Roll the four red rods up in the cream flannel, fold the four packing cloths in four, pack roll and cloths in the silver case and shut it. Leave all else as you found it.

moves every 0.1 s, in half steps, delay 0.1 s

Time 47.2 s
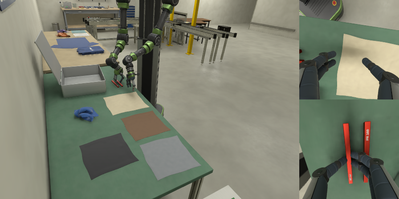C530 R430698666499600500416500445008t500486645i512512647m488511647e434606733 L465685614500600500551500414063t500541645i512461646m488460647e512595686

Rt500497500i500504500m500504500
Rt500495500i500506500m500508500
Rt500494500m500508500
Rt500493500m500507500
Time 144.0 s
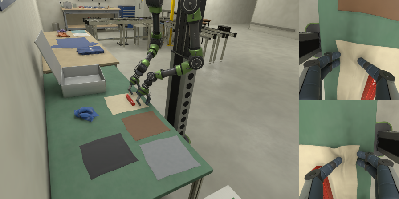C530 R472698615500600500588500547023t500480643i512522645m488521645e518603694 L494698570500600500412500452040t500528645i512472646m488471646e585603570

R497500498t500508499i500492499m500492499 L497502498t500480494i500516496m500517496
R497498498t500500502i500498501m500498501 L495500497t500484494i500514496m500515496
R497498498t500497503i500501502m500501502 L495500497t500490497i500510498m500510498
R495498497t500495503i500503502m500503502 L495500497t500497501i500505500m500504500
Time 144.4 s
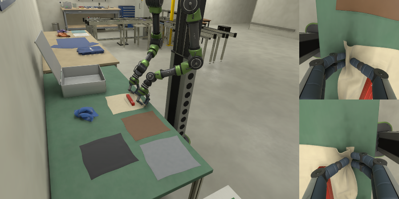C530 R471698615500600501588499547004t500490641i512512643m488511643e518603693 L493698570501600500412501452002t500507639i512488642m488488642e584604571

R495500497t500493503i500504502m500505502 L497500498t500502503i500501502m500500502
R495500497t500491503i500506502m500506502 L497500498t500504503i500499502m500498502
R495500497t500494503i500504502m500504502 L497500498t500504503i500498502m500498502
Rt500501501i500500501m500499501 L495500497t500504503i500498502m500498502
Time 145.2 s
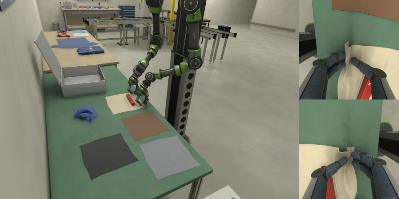C530 R470698614500600501588499547000t500494640i512509644m488508643e518603692 L491698569501600500412501452011t500514644i512485646m488485646e583604571

Rt500497503i500501502m500501502 Lt500506502
Rt500495503i500503502m500502502 Lt500506502m500499500
Rt500495503i500503502
Rm500502501
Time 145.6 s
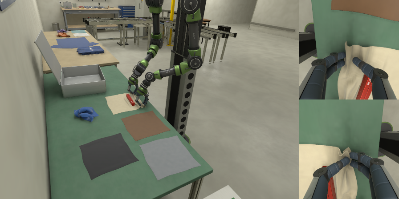C530 R470698614500600500588500547001t500491643i512509645m488509645e518603692 L491698569500600500412500452017t500518645i512484647m488483647e583604571

Rt500498502 Lt500504501
R501502498t500498501i500503501m500502501
Rt500498501
Ri500502501
hold
Rt500498501i500502501
R500504500
hold
Lt500498500i500502500m500502500
R498504499t500497501i500503501m500502500 L498504499t500490496i500508497m500508497
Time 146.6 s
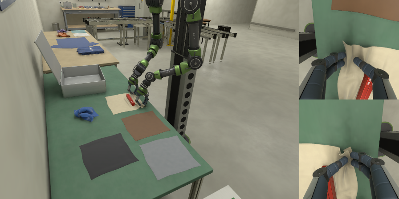C530 R470698614500600500588500547004t500489644i512511645m488511646e518603692 L491698569500600500412500452018t500519645i512484647m488483646e583604571

R497504498t500502502i500498502m500497501 L497504498t500482492i500514494m500514495
R495504497i500498501 L497504498t500480491i500516494m500515494
R495504497t500502501 L495500497
Rt500504501i500496501m500495500 L495500497t500491496m500508497
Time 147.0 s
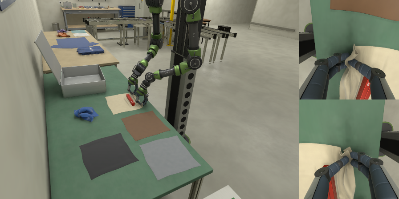C530 R469698613500600500588500547000t500492645i512509646m488509647e518604691 L491698569501600500412501452000t500506640i512493643m488493643e582604571

R496506500t500504501m500495500 L495500497t500491496i500509496
R496506500i500496501m500495500 L495500497t500490496m500508497
R496506500t500505500i500494500m500493499
Rt500501499i500499499 Li500510496m500509497
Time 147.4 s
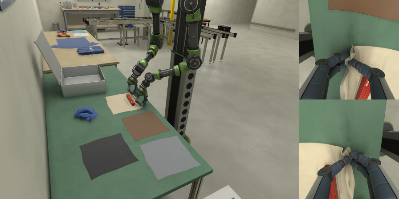C530 R468697613500600500588500547000t500494646i512508648m488508648e518604690 L490698568501600500412501452000t500505641i512493644m488493643e582604572

Rt500509496i500492497m500491496
Rt500518491i500486494m500485493 Lt500490495
Rt500524487i500481491m500480490 Lt500489495i500511496m500510496
hold
Rt500523487
Lt500488494i500511495m500510496
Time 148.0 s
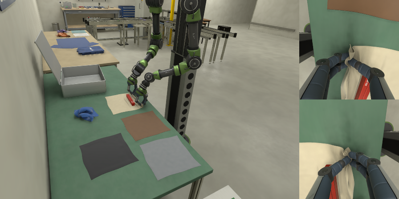C530 R468698613500600500588500547000t500495646i512507647m488507648e518604690 L490698568501600500412501452000t500506641i512494645m488493644e582604572

Li500512495
hold
hold
hold
Lm500511495
L498500499
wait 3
R501504503 L500498500
R499500502 L498494499
R499494502 L498488499
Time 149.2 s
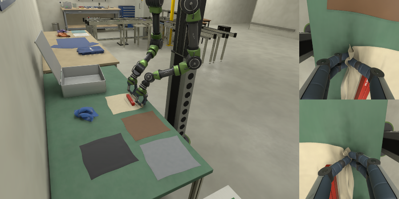C530 R468697613500600500588500547000t500495646i512507647m488507648e518604690 L489698568501600500412501452000t500506641i512494645m488493644e582604572

R497488501 L497482498
R496482500 L497480498
R497480498 L497480498
R498482499 L498482499
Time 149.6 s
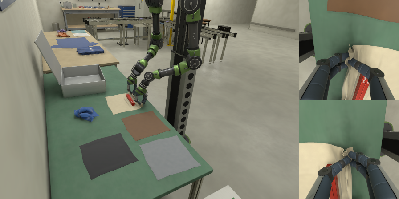C530 R467696613500600500588499547000t500496646i512507647m488507648e518604691 L489695568501600500412501452000t500506641i512494645m488493644e582604572

R498486499 L498488499
L500492500
hold
hold
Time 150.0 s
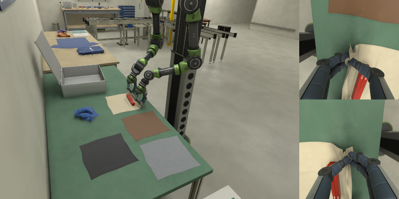C530 R467694612500600500588499547000t500496646i512507647m488507648e519604691 L488693567501600500412501452000t500506641i512494645m488493644e583604572

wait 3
R498496499 L498496499500502500500
R497492498501502498500 L492492497501504498500
R493486496502504497500 L487486494502504497500
R489482495503504495500 L482482491503504495500
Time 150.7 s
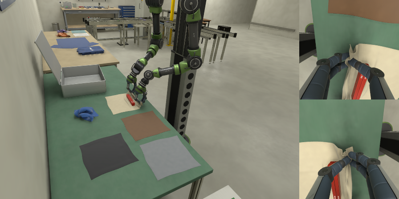C530 R466693612501600501588499547000t500496646i512507647m488507648e518604690 L488693567501600500412501453000t500506641i512494645m488493644e582604572

R485482493504504493500 L479482489504504493500
R482482491505504492500 L476482490505504492500
R482486491507502488500 L479486489506502487500
R480488490509502486500 L479488489506502487500
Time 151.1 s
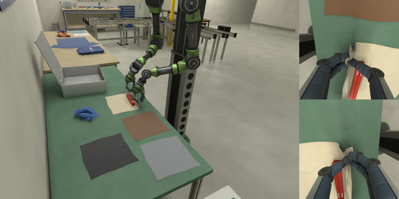C530 R464690611505600503589494545000t500496646i512507647m488507648e518605687 L484690565505600503411506455000t500506641i512494645m488493644e578605574

R480492490508500484500 L479492489508500484500
R477494488508500484500 L479494489509500482500
R477496488509500482500 L477496488510500480500
R475496487510500480500 L477496488510500480500
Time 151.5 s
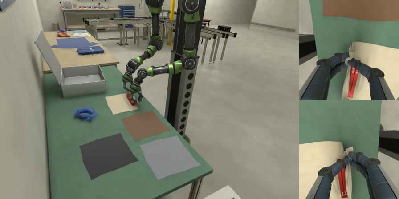C530 R460689609514599508588484544000t500496646i512507647m488507648e514606680 L481689564515599507412517456000t500506641i512494645m488493644e569606574

R475498487511500479500 L475498487511500479500
R475500487512500477500 L475500487511500479500
R474504486513500475500 L474504486513500475500
R474506486514500474500 L474506486513500475500
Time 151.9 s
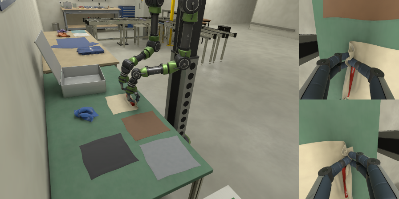C530 R456689607526595514586470542000t500496646i512507647m488507648e508607670 L477689562527595514415530457000t500506641i512494645m488493644e557606573

R474506486513500475500 L474506486513500475500
R477506488512500477500 L475506487512500477500
R482506491512500481500 L480504490510500480500
R487504494509500486500 L488504493507500485500
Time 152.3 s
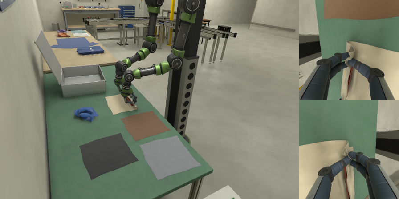C530 R452690605540589522580455539000t500496646i512507647m488507648e499606660 L473690559540589521420545460000t500506641i512494645m488493644e544605570

L495500497505500492500
hold
hold
hold
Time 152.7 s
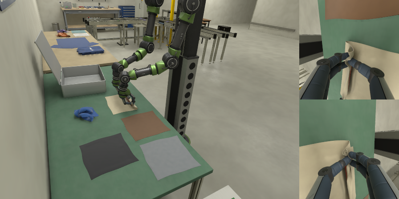C530 R451690604544587524578450538000t500496646i512507647m488507648e496605658 L471690559544586524423550462000t500506641i512494645m488493644e540604569

hold
hold
R498502499501500498500 L498502499501500498500
R497504498502500497500 L497504498502500497500
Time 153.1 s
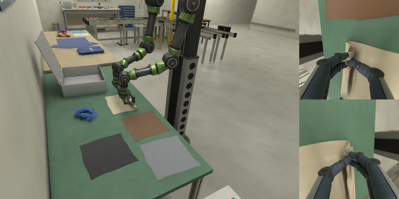C530 R451690604544587524578450538000t500496646i512507647m488507648e496605657 L471690559545586524423550462000t500506641i512494645m488493644e540604569

R493506496503500492500 L495506497503500495500
R493508496504500490500 L493508496504500493500
R493506496505500492500 L493508496503500492500
R495506497504500493500 L495506497503500492500
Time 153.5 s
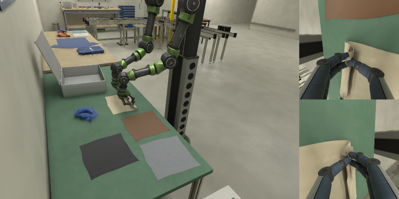C530 R450692604547584526576446537000t500496646i512507647m488507648e492604654 L470691558547584526424554463000t500506641i512494645m488493644e535603567

L497502498
R500500500
hold
hold
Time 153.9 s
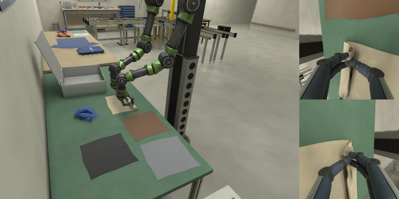C530 R449692603549583527574444536000t500496646i512507647m488507648e491603652 L470692558550583526426556463000t500506641i512494645m488493644e533602567

hold
hold
R500500500t500519489i500485492m500483491 L498500499t500490495i500509495m500508496
R498500499t500503496i500498497m500497496 L498500499t500502500i500498499m500498500
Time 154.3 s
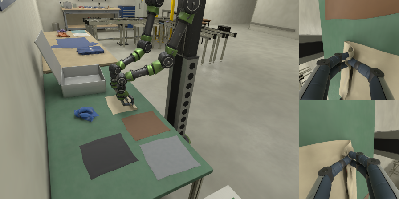C530 R449692603549583527574444536000t500496646i512507647m488507648e491603652 L470692558550583526426556463000t500506641i512494645m488493644e533602567

R497500498499500502500t500485499i500513499m500512498 L497500498t500515503i500486501m500486502
R495502497t500481500i500518500m500518499 L495500497499500502500t500520504i500482502m500482502
R493502496498500503500t500476501i500519501m500520500 L493500496498500503500t500519504i500483502m500484502
R490500496t500487501i500511501m500511501 L492500495t500510502i500491501
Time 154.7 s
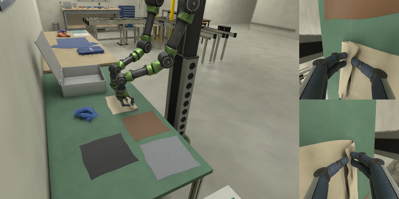C530 R448692603549583527575445536019t500482645i512519646m488518646e490603652 L469692557549583526426556463022t500520645i512481646m488481646e532602567

R489500495498500503500t500495500i500504500 L492500495500500504500
R489500495497500505500 L489500495498500506500m500499500
R490498494496500507500 L489500495497500508500
R490496494496500510500 L489498495495500508500
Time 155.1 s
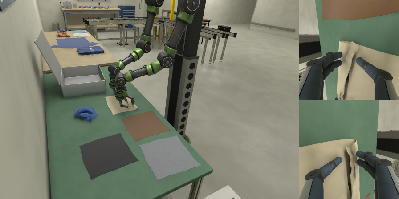C530 R446693602547585525576447537034t500474645i512525647m488526647e490603651 L467693556547584525424554463034t500526646i512476646m488475647e531602566

R488496493495500511500 L490496494494500510500
R485494493494500513500 L488494493493500512500
R485494493490500515500 L486494491492500516500
R486494491489500517500 L484492492491500518500
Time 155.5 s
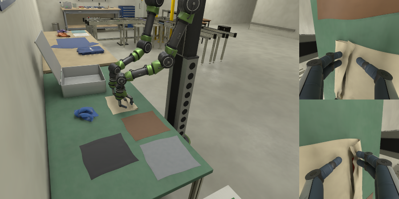C530 R444692600541588523579453539034t500474645i512525647m488526647e491604653 L464692555542588522421548461034t500526646i512475646m488475647e534602567

R486494491490500520500 L485492493490500520500
R484490492489500521500 L485492493490500520500
R484486492488500523500 L484486492488500523500
R485482493487500525500 L485482490486500526500
